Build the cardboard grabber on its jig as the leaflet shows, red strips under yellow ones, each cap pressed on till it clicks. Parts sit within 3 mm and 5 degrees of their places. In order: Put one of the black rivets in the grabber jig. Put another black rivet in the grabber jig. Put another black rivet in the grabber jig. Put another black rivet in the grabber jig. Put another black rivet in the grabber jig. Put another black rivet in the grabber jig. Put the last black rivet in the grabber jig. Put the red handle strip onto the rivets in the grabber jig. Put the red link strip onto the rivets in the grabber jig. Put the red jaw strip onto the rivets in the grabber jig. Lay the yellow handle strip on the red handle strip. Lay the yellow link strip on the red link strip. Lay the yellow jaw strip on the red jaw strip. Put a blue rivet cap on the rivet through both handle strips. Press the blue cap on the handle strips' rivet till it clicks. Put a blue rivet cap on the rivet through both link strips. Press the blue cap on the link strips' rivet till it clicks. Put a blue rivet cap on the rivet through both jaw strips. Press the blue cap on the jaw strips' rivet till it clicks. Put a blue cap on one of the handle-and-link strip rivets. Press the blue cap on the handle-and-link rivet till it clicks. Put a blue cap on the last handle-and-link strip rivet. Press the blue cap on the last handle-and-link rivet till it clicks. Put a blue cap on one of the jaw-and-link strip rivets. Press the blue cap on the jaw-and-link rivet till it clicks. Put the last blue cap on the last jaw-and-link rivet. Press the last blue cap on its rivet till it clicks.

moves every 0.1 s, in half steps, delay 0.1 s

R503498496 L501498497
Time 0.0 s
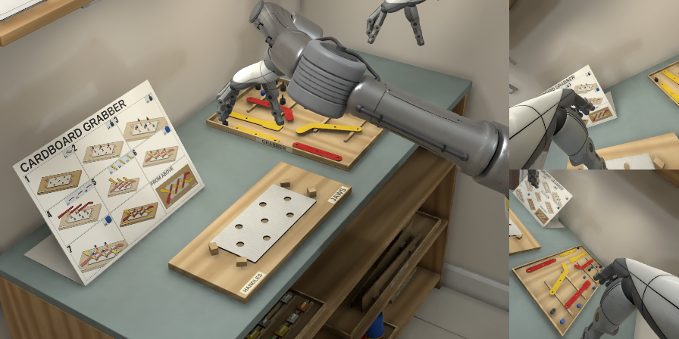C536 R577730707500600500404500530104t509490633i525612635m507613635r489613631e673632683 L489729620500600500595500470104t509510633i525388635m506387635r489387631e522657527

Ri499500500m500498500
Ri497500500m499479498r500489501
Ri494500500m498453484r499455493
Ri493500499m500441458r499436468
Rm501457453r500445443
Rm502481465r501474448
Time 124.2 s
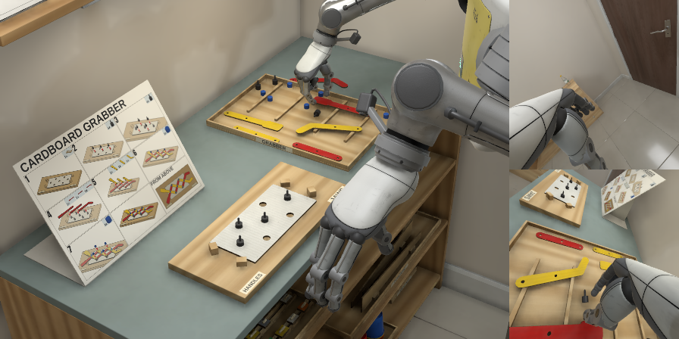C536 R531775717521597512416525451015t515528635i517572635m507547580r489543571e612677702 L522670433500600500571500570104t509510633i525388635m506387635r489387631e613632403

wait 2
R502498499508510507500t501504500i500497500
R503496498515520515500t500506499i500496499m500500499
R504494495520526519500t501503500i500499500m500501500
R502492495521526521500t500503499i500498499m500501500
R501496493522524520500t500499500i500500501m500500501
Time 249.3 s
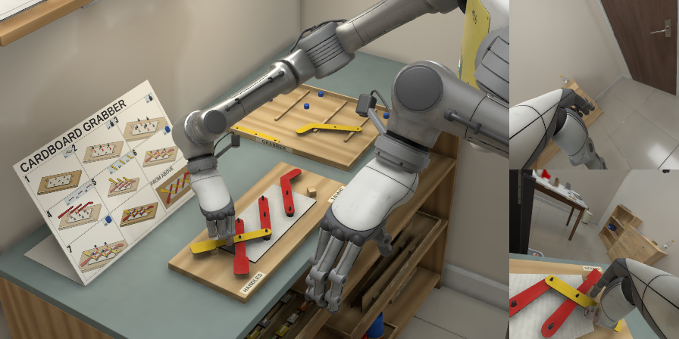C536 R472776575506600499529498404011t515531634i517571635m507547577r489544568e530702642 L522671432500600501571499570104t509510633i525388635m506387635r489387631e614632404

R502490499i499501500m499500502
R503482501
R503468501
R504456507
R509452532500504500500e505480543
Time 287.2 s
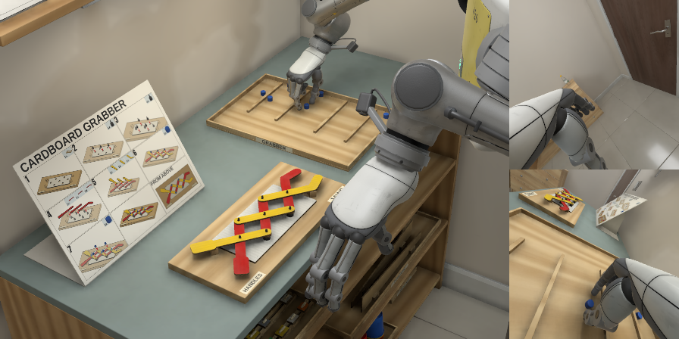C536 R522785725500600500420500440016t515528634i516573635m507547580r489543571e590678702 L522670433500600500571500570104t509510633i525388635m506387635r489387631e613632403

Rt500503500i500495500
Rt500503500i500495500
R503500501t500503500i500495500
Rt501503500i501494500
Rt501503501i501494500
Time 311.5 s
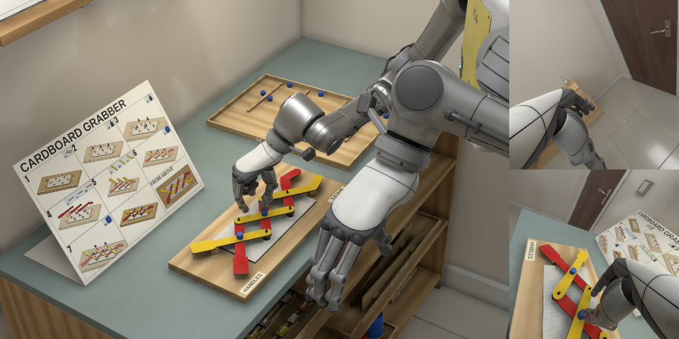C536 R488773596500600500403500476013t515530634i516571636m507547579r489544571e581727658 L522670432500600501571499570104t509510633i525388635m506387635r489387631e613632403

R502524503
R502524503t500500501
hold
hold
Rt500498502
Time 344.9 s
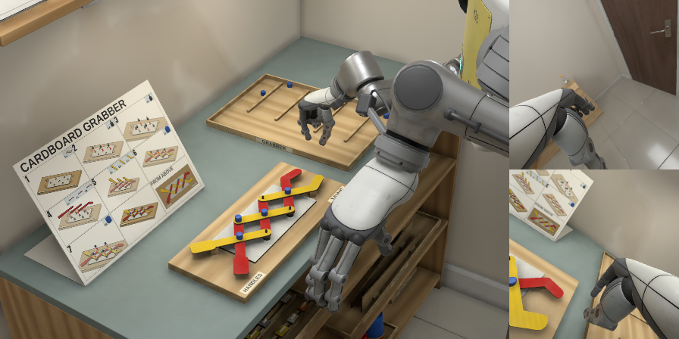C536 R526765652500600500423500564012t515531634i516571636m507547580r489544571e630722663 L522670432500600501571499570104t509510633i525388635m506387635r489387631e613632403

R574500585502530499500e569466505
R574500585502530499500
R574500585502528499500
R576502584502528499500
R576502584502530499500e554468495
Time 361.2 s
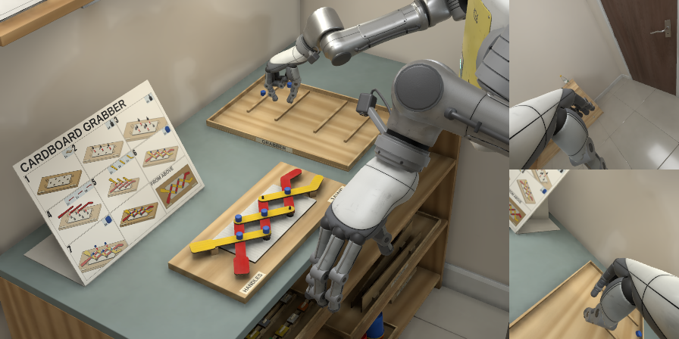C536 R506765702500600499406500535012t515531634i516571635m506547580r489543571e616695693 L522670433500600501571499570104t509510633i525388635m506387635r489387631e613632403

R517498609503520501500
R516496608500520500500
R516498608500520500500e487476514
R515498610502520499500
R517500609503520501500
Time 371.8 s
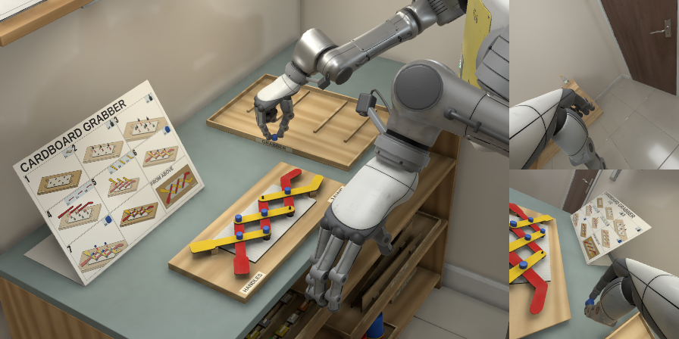C536 R499765654500600501403500476003t516536634i517563636m507547573r489545564e605697693 L522670433500600500571500570104t509510633i525388635m506387635r489387631e613632403

R486498391497470499500t500505499
R486498391497472499500t500505499
R486500396500472500500t500505499
R486504400498474501500t500505499
R488512413498476501500t500505499
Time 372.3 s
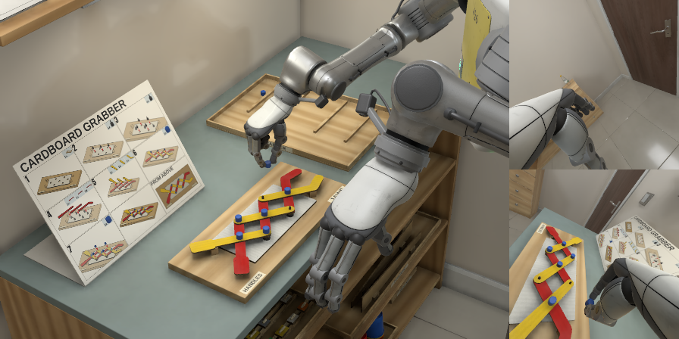C536 R494765626500600500412500452003t516536634i517563636m507547573r489545564e591704687 L522670432500600500571499570104t509510633i525388635m506387635r489387631e613632403

R492524431498480501500t500505499
R495532455500486500500t500505499
R498534476t500505498
R500526491t499505498
Rt499504499
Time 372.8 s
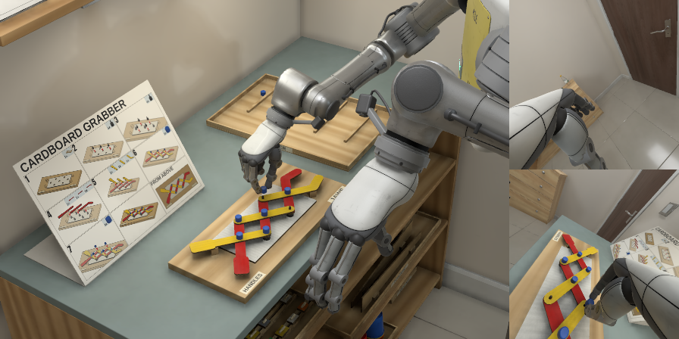C536 R492772612500600500419500441003t516536634i517563636m507547573r489545564e582710680 L522671432500600501571499570104t509510633i525388635m506387635r489387631e613632404

R503502501t499504499
Rt499505499
Rt500505499i501496499
Rt499505499
Rt499505499
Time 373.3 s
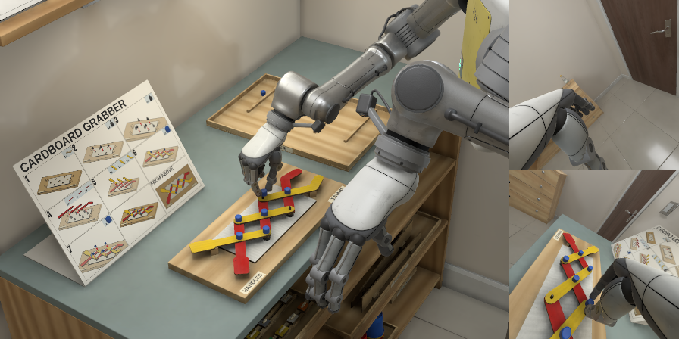C536 R492773612500600500419500441003t516536634i517563636m507547573r489545564e582711679 L522671432500600501571499570104t509510633i525388635m506387635r489387631e613632404

R502498503t499505498
Rt499504498
Rt499504498
Rt499504499
Rt499504499
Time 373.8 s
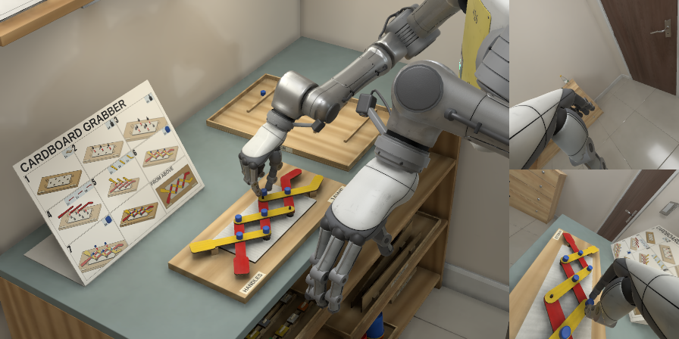C536 R492773612500600500419500441003t516536634i517563636m507547573r489545564e582711679 L522671432500600501571499570104t509510633i525388635m506387635r489387631e613632403

Rt499504499
Rt499505499
Rt499505499
Rt499505499
Rt499504499
Rt499504499
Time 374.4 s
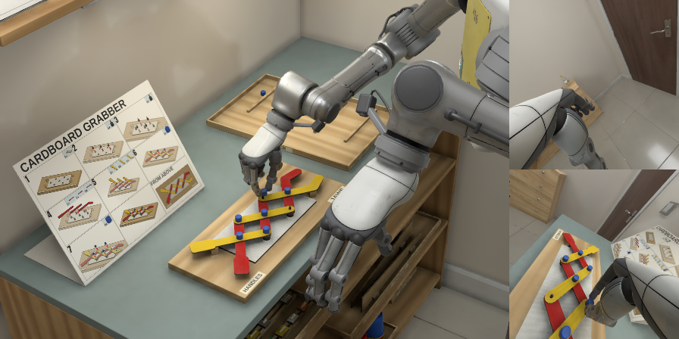C536 R492773612500600500419500441003t516536634i517563636m507547573r489545564e582711679 L522671432500600501571499570104t509510633i525388635m506387635r489387631e613632403

Rt499504499
R501500502498498501500t499504499
R498498501495498503500t499504499
R498498501493500504500t499504499
R501502502t499504499
R501506502t499505499
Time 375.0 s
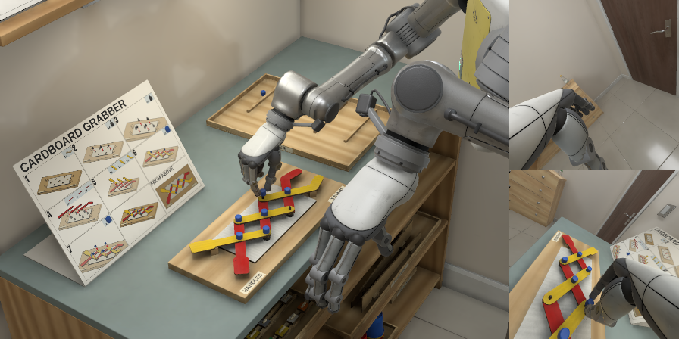C536 R492773612498600497419497441003t516536634i517563636m507547573r489545564e583711679 L522671432500600501571499570104t509510633i525388635m506387635r489387631e613632404

R501508502498500501500t499505499
R503508501t499505499
R503504501t499504499
Rt499504499
Rt499504499
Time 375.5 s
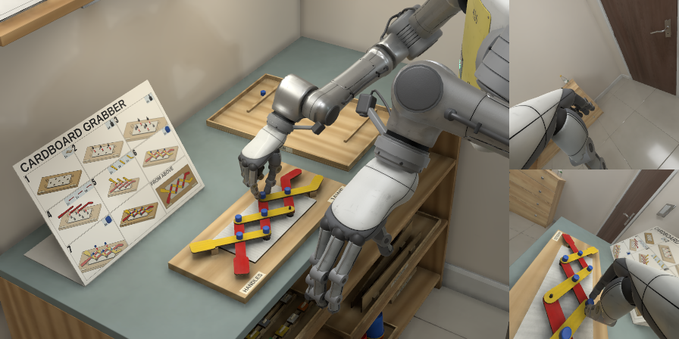C536 R492775612498600496419496441003t516536634i517563636m507547573r489545564e584712679 L522671432500600501571499570104t509510633i525388635m506387635r489387631e613632403

Rt499504499
Rt499503499i500497499
Rt500501500i500499500
Rt500499500i500501500
hold
Rt500499500i500501500
Rt500499500i500501500
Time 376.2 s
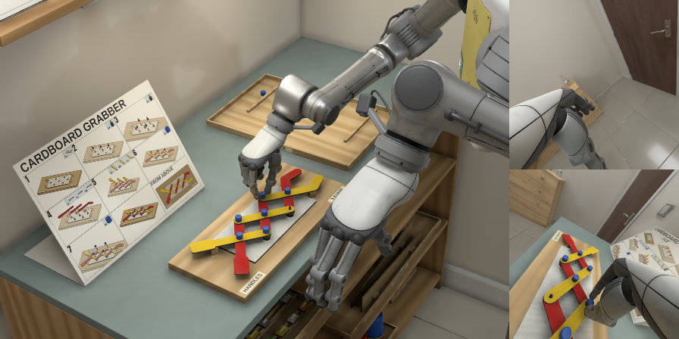C536 R492775612498600496419496441005t516535634i517564636m507547573r489545564e584712679 L522671432500600501571499570104t509510633i525388635m506387635r489387631e613632403

R504496503t500497500i500503500
R504492503503500498500t499495500i499507500m500500502r500499502
R500488500507500496500i499506500r500499504
R493486495507500496500t500498500m500501504r500499505
R485486490m500500502r500499504
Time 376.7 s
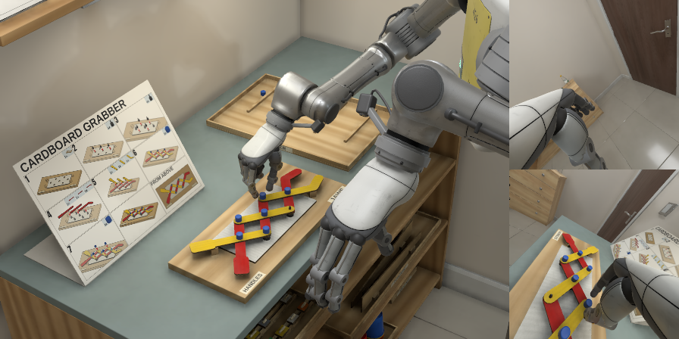C536 R492773612499600499419499441013t515530635i517571636m507547575r489544567e583711679 L522670432500600501571499570104t509510633i525388635m506387635r489387631e613632403

R482492487m500500502r500500503
R480496488m500500502r500500502
R487502493m500500502
R496506497m500500502
R501512502m500500502
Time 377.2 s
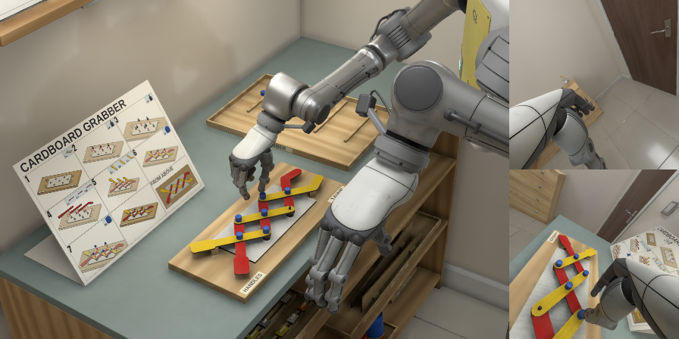C536 R487773609500600500419500441013t515530634i517571636m507548578r489544571e577712677 L522671432500600501571499570104t509510633i525388635m506387635r489387631e613632404

R501518502
R503524501t500501500m500500501
R503530501
R504530503t500502500
Ri500499499
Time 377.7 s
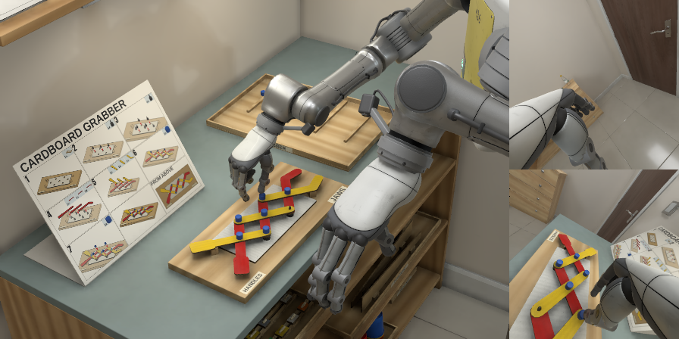C536 R487773609500600501419501441014t515529634i517571636m507547580r489544571e576712676 L523670432500600501571500570104t509510633i525388635m506387635r489387631e613632403

hold
Rt500503500
hold
hold
Rt500504500
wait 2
Rt500504501
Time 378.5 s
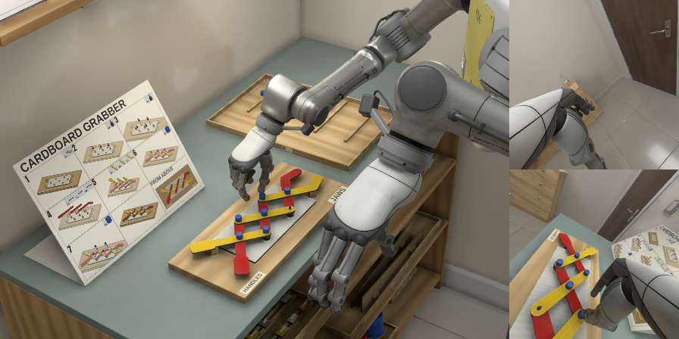C536 R487773609501600501419502441013t515530634i517570635m507547580r489544571e576712676 L523671432500600501571500570104t509510633i525388635m506387635r489387631e613632403

hold
Rt501505501
hold
hold
hold
hold
Rt501505499
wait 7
R502520503t500502499i499504500
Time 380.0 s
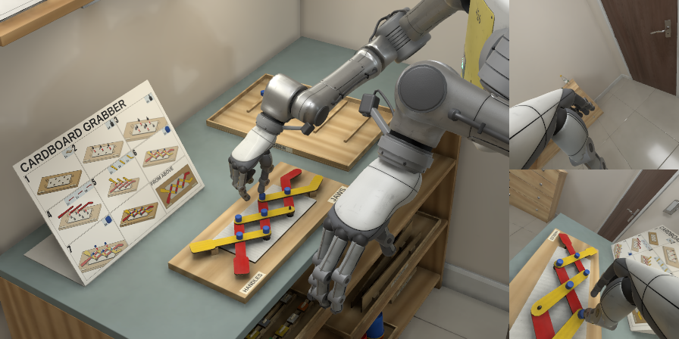C536 R487773609501600501419502441012t515530634i517570635m507547580r489544571e576712676 L523670432500600501571500570104t509510633i525388635m506387635r489387631e613632403

R502508503t499497499i499507500
R501494502t499494500i499508501
R503478505t499492500i500505500
R504460520497508504500
R508454539497514502500t499497500e518476529
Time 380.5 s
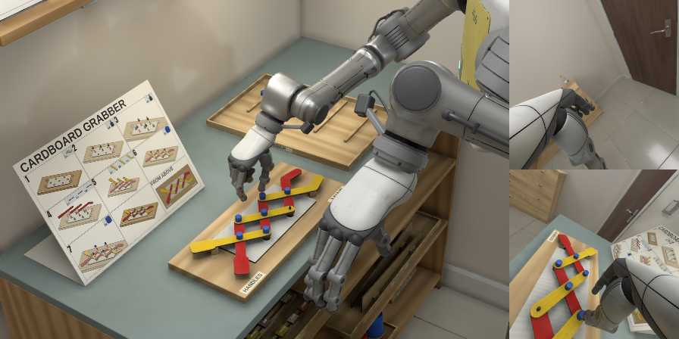C536 R487772610501600500419501441020t515526634i516578636m507547580r489544571e576711677 L521671432500600501571499570104t509510633i525388635m506387635r489387631e613632403

R508466555497524499500
R505482563497534499500
R503494567497538499500
R504498569496538497500
R504500569497538499500
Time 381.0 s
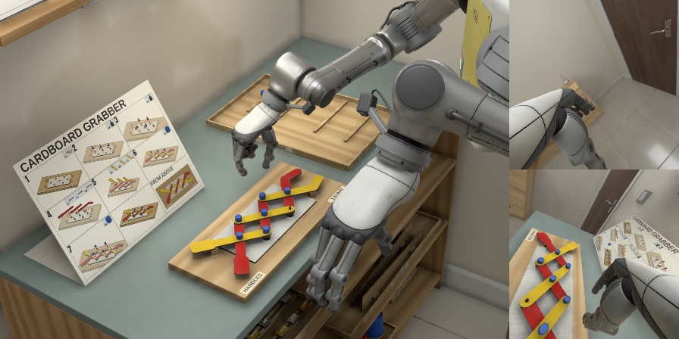C536 R488764623501600497408499461024t514523634i516578635m507547580r489544571e585709682 L522670432500600501571499570104t509510633i525388635m506387635r489387631e613632403

R506500568497538499500
R506500565497538499500
R505500566497538499500
R505500566498538501500
R506500568498538501500
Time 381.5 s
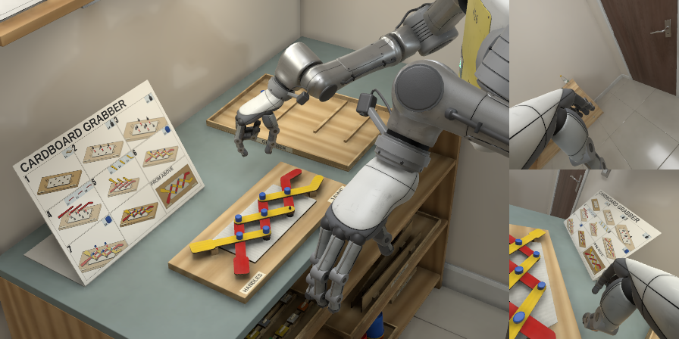C536 R489764640501600493400500494024t514523634i516578635m507547580r489544571e594711681 L522670432500600501571499570104t509510633i525388635m506387635r489387631e613632403

R506500568498538501500
R507500567498538501500
R506500565498538501500
R505500566498538501500
R505500566498538501500
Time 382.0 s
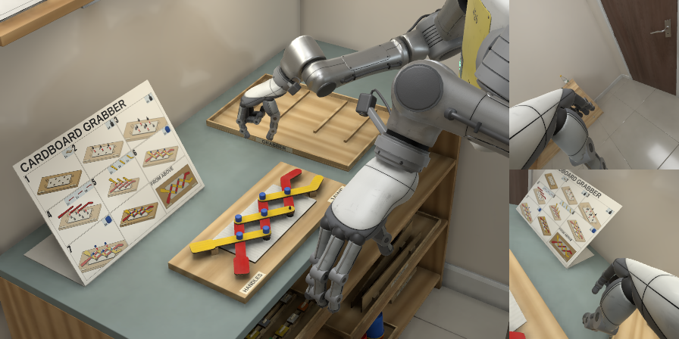C536 R490765657497600491404500528024t514523634i516578635m507547580r489544571e601714679 L522670432500600501571499570104t509510633i525388635m506387635r489387631e613632403

R505500566498538501500
R506500565498538501500e506508490
R505498566499538503500
R506500565499538503500
R506500565499538503500
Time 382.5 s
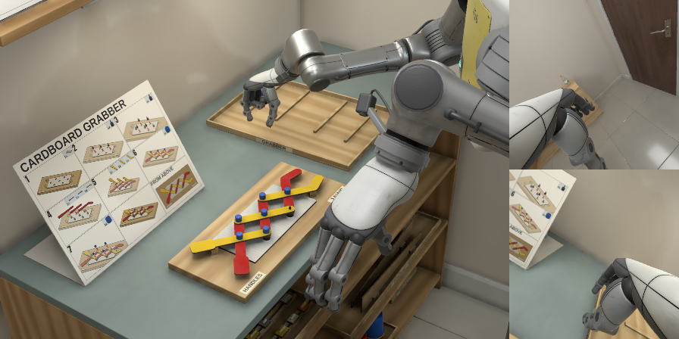C536 R491764674493599490419500558024t514523634i516578635m507547580r489544571e603717676 L522670432500600501571499570104t509510633i525388635m506387635r489387631e613632403

R507500567499538503500
R505498566499538503500
R505498566499538503500
R505498566499538503500e481506495
R506500565499538503500
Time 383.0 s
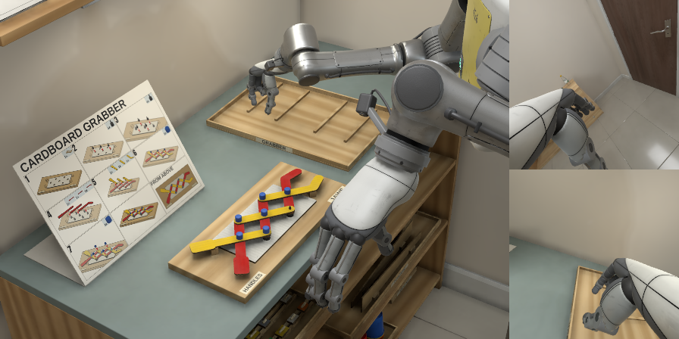C536 R492765692488599491443500582024t514523634i516578635m507547580r489544571e601720672 L522670432500600501571499570104t509510633i525388635m506387635r489387631e613632403

R506498565499538503500
R506498565499538503500
R504498564501538502500
R506500565501538502500
R504498564502538503500
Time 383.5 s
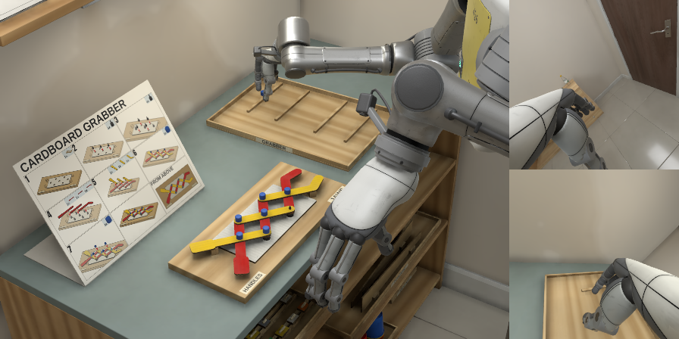C536 R493765707483598494471501596024t514523634i516578635m507547580r489544571e595721670 L522670433500600501571499570104t509510633i525388635m506387635r489387631e613632403

R506498565502538503500e465494499
R504498564500538504500e462490501
R506498565500538504500
R505500563502538503500
R504504562502536503500
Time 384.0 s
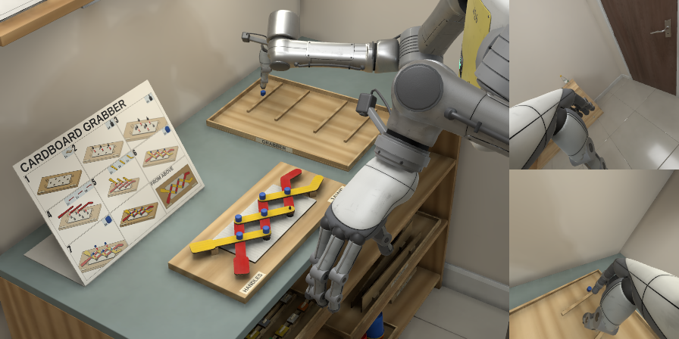C536 R494765726479598501508501600024t514523634i516578635m507547580r489544571e586720670 L522670433500600501571499570104t509510633i525388635m506387635r489387631e613632403

R504510562502538503500
R504524557501538502500
R502536549503538501500
R502546536504536503500
R504550523504534503500
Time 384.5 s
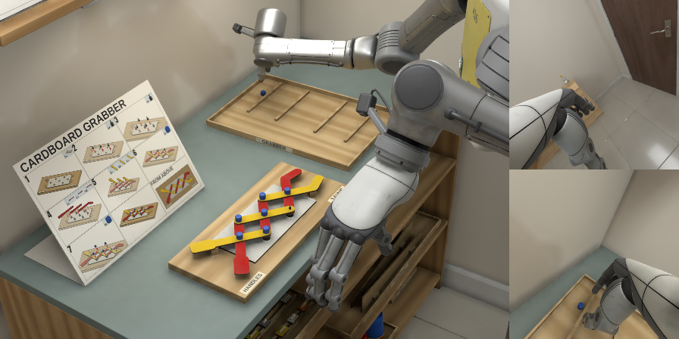C536 R495770741479597508540501592024t514523634i516578635m507547580r489544571e572717669 L522670433500600501571500570104t509510633i525388635m506387635r489387631e613632404

R504548511504522503500
R502538503
R502520499
R500504500500500500500
hold
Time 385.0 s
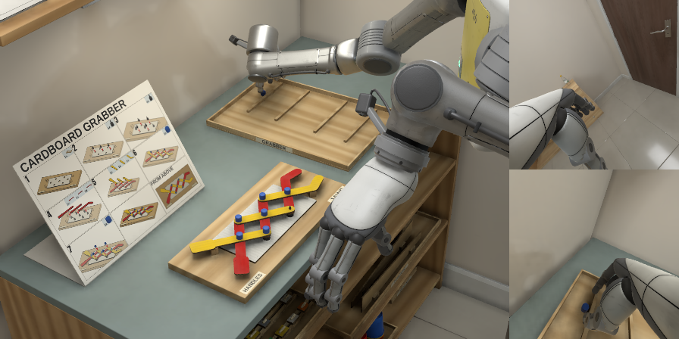C536 R495780744479597514554500584024t514523634i516578635m507547580r489544571e563714666 L522670433500600501571499570104t509510633i525388635m506387635r489387631e614632404

hold
hold
hold
hold
R498508501t501503500i500498500
R494516501t501505500i500496500
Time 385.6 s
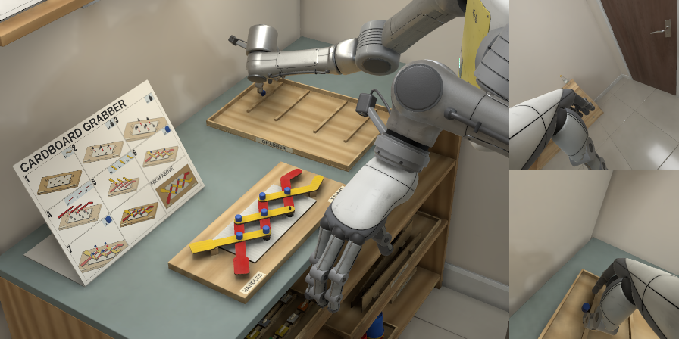C536 R495781744479597513555500584024t514523634i516578635m507547580r489544571e562714666 L522670433500600501571499570104t509510633i525388635m506387635r489387631e613632404

R496518500
R497514499t501504500i500496500
R502512499i500496500
R502506499t501503500
Ri500496500
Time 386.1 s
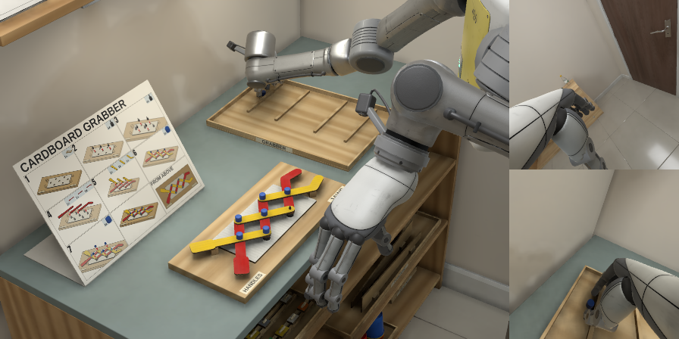C536 R494785745479597513555500584015t515529634i517573635m507547580r489544571e558713665 L522670433500600501571499570104t509510633i525388635m506387635r489387631e613632404

Rt501503500i500496500
Ri500496500
Rt500503500i500496500
Ri500496500
Rt500503500i500496500
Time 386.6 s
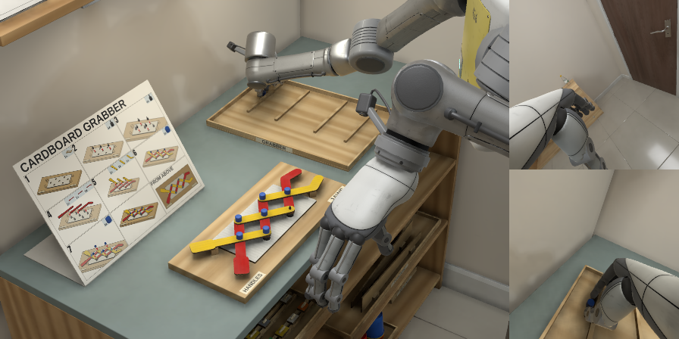C536 R493785744479597513554500584009t516533634i517567635m507547580r489544571e558713664 L522670433500600501571499570104t509510633i525388635m506387635r489387631e613632404

Rt500503500i500496500
Ri500496500
Rt500503500i500496500
Rt500499500i500499500
Rt500504499i501496498m500500499r500500499
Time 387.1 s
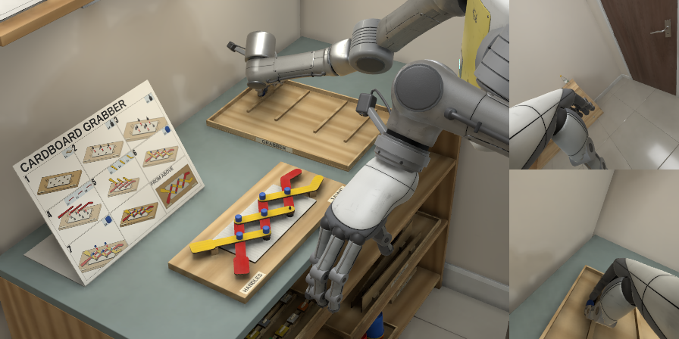C536 R493785744479597513554500584004t516535634i517563636m507547580r489544571e558713664 L522670433500600501571499570104t509510633i525388635m506387635r489387631e614632404

R503500501t500508498i501492497m500500496r500500497
Rt501508498
Rt501508498r500500497
Rt500508498m500500497r500500497
Rt501506498i501495498m500500497r500500497
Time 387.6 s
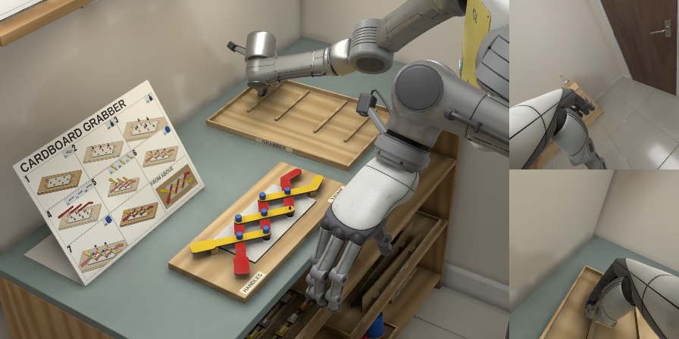C536 R494785745479597513554500584002t516536634i517561635m507548576r489544568e558713664 L522670432500600501571499570104t509510633i525388635m506387635r489387631e613632404

R502488499500498500500t500506499m500500497r500500497
R502470499t500505499m500500497r500501497
R503450498500490500500t500503499i500498500m500500497e540510519
R504436495500476500500i500500501
R506432485500464500500t499497501i499506502m500499508r500499508
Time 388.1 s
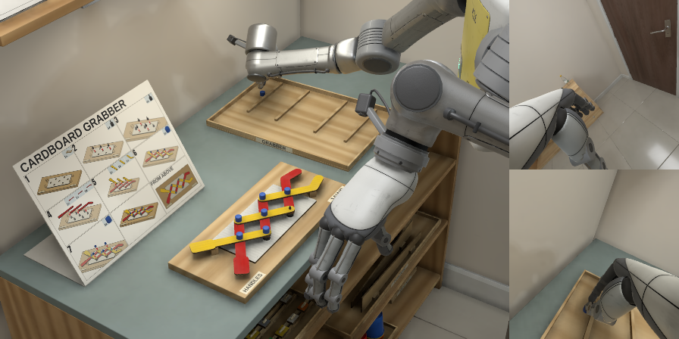C536 R493778744478597513550500587000t517541633i518557634m507548571r489545563e562714666 L522671433500600501571499570104t509510633i525388635m506387635r489387631e613632404

R506446478500468500500t500499502i500502502
Rt500500502i500499502
R502494495t500503501
Rt501505500i500495499
Rt501506500i500496499
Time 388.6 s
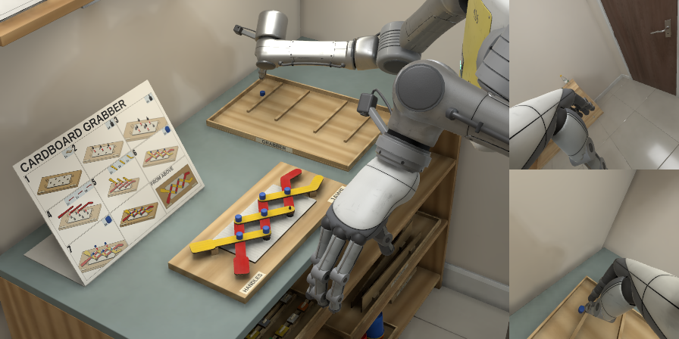C536 R494769741477597509535500594000t517541635i518558636m507547580r489544571e574717669 L522670432500600501571499570104t509510633i525388635m506387635r489387631e613632403

Rt500503499i500495499
Rt501506499i501496499m500500498r500500498
Rt501505498m500500497r500500497
Rt500502499i500498500m500500498r500500498
Rt499494500i499507501m500500501r500500501
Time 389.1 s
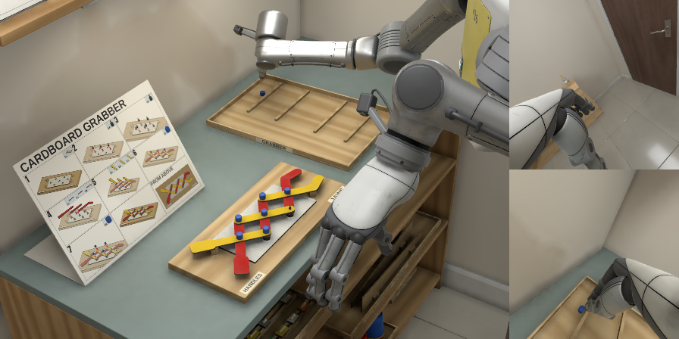C536 R494770741477597509535500594000t517543635i518556636m507547578r489544569e574717669 L522670433500600501571500570104t509510633i525388635m506387635r489387631e613632404

Rt498487499i498516500m500500503r500500502
Rt498486500i498518500r500500502
hold
Rt499495500
hold
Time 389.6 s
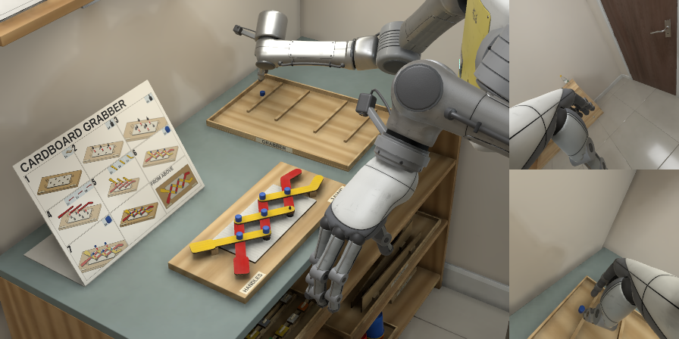C536 R494770741477597509535500594014t515529634i516571636m507547580r489544571e574717669 L522670433500600501571499570104t509510633i525388635m506387635r489387631e613632404

hold
hold
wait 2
R500502512496494489500t500503500i500496500
R499510523491486475500t500502500i500497500
R496524523490482469500t501506499i501494499m500500498r500500498
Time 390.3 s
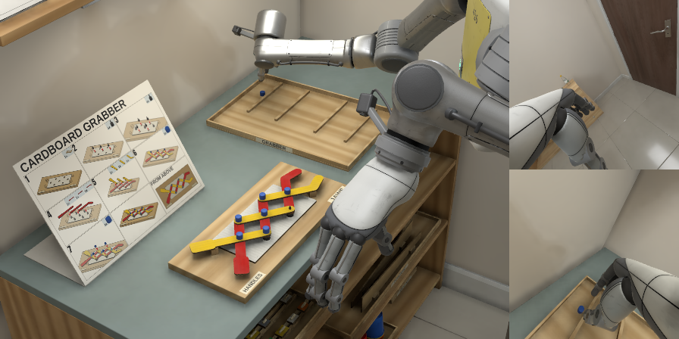C536 R494770743482598506532500595014t515529634i516572636m507547580r489544571e573716670 L522670432500600501571499570104t509510633i525388635m506387635r489387631e613632404

R497540515491484468500t500502500i500497500m499500500r500500501
R498542505496490480500t500502499i500496499r500499500
R501536502498494492500t500502499i500496499m500500498r500500498
R503520498499498498500t500501500i500501500m500500501r500501500
R504506500t500502500i500498500m500500499r500501500
